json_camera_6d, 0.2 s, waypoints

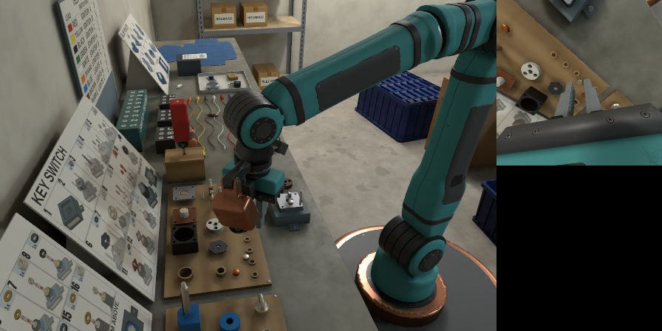R 11 109 769, 2 84 54, 89 23 -39, 18. Camera 596, -1 -84 -54
{"arm": {"position": [0.011, 0.109, 0.769], "rotation": [0.450, -0.490, 0.746, 0.893, 0.232, -0.386], "gripper": 0.018}}

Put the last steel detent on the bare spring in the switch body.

{"arm": {"position": [-0.005, 0.152, 0.771], "rotation": [0.451, -0.485, 0.749, 0.893, 0.235, -0.385], "gripper": 0.018}}
